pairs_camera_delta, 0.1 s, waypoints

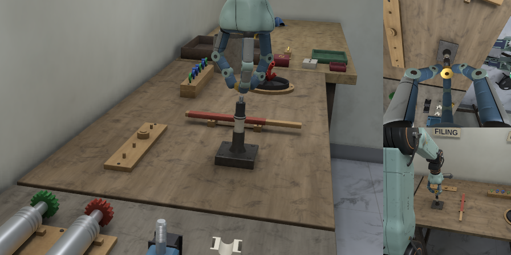R 89 -79 883, -3 94 33, 87 19 -46, 22, tips 0 -19 146, 16 10 146, -18 10 146. Camera 1168, 4 -94 -34

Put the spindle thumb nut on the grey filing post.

position x=-1 y=+14 z=+5 rotation rx=-0.4 ry=+0.1 rz=+0.4 grip=-14 thumb thumb_x=+0 thumb_y=+7 thumb_z=-3 index index_x=-9 index_y=-6 index_z=-5 middle middle_x=+8 middle_y=-5 middle_z=-4
